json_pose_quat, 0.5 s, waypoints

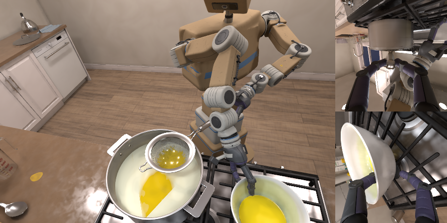R 597 -400 1007, 65 -9 -75, -74 11 -66, 38, tips 0 -27 146, 0 28 146. L 366 -325 1096, 16 -98 -14, 99 16 -1, 14, tips 0 15 145, 0 -16 145. Camera 751 -677 1631, -68 26 -69, 47 87 -13
{"right": {"position": [0.597, -0.400, 1.007], "rotation": [0.231, -0.613, 0.708, -0.265], "gripper": 0.038, "thumb": [0.000, -0.027, 0.146], "index": [0.000, 0.028, 0.146]}, "left": {"position": [0.366, -0.325, 1.096], "rotation": [0.498, 0.487, 0.577, -0.427], "gripper": 0.014, "thumb": [0.000, 0.015, 0.145], "index": [0.000, -0.016, 0.145]}}

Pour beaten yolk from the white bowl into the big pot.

{"right": {"gripper": 0.022, "thumb": [0.000, -0.017, 0.146], "index": [0.000, 0.020, 0.146]}, "left": {"position": [0.366, -0.326, 1.096], "rotation": [0.498, 0.487, 0.577, -0.426], "gripper": 0.000, "thumb": [0.000, -0.015, 0.128], "index": [0.000, 0.026, 0.119]}}
